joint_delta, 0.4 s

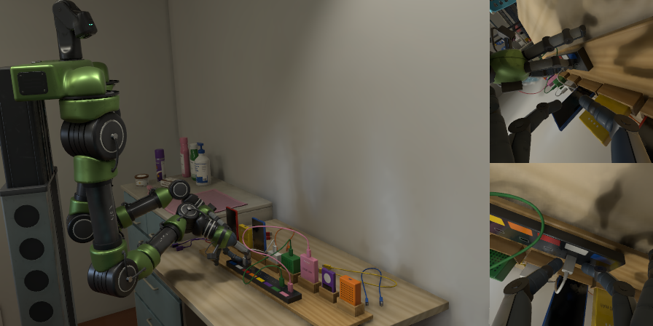R joints -48 -4 109 -61 -81 -77, 484 19 51, 57 14 -81, -61 74 -30, 67, tips 0 -22 146, 12 104 128, -12 22 146. L joints 8 -21 129 16 -69 -93, 459 131 107, 50 -76 -42, 41 63 -65, 66, tips 0 20 145, 12 -104 128, -12 -21 146. Torso joints 558. Base. Camera 161 -1550 748, 21 95 -23, 97 -23 -5

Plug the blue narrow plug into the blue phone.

R482463587491458503499t500501500i500500500m500500500 L506496512497492513499i500500500m500500500 B500500500
